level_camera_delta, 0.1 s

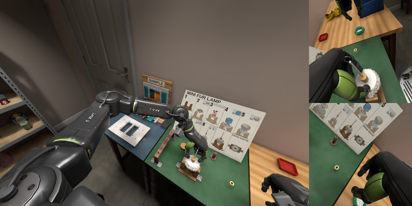R 376 467 99, -1 100 0, 40 1 92, 14, tips 15 26 124, 15 67 126, 6 44 74, -10 40 66, -21 39 59. L 179 499 241, -10 96 -26, -93 1 37, 20, tips 15 -22 125, 15 -72 125, 6 -43 73, -10 -40 65, -21 -39 59. Base. Camera 633, 0 61 79, 100 0 0

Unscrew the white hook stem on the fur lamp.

R500500500500500500501t500500500i499501500m500500500r500500500l501500500 L500497501500500500499t500500500i500501500m500500500r500500501l500500501
